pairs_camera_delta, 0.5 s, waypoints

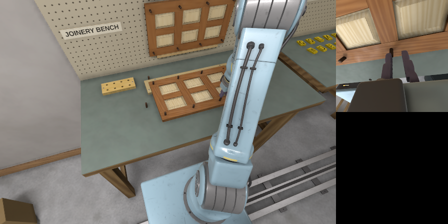R 259 -83 773, -5 48 88, 95 -25 19, 20. Base. Camera 634, 0 -59 -80

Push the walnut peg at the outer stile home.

position x=+0 y=+16 z=+19 rotation rx=-0.4 ry=+0.0 rz=+0.0 | base forward=+0 left=+0 turn_left=+0.0
